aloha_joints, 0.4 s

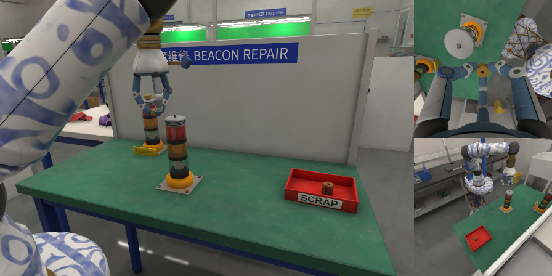R joints 44 46 92 92 -46 90 -128, 491 84 247, 0 0 -100, -100 6 0, 21, tips 0 -19 146, 16 9 146, -16 9 146. Torso joints 477. Base. Camera 18 -374 389, 80 51 -33, 53 -85 -3
[0.769, 0.803, 1.605, 1.601, -0.797, 1.574, -2.235, 0.15, 0.000, -0.019, 0.146, 0.016, 0.009, 0.146, -0.016, 0.009, 0.146, 0.477, 0.000, 0.000, 0.000]

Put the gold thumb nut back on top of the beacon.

[0.639, 0.882, 1.561, 1.357, -0.897, 1.706, -2.611, 0.04, 0.000, -0.009, 0.141, 0.003, 0.002, 0.139, -0.003, 0.001, 0.139, 0.478, 0.000, 0.000, 0.000]
